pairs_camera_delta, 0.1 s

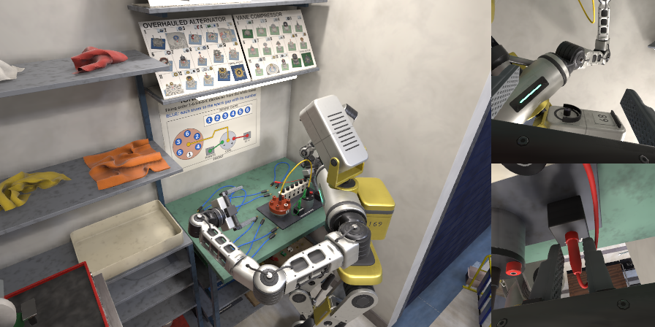R 394 131 1649, 33 94 8, 80 -33 50, 22. L -1 146 1110, 72 -25 65, -39 -92 9, 110. Base. Camera 1043, -1 -86 -52

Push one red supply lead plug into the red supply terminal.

R: position x=-4 y=-12 z=-2 rotation rx=+0.0 ry=-0.1 rz=+0.1 | L: position x=+0 y=+0 z=+0 | base forward=+0 left=+0 turn_left=+0.0
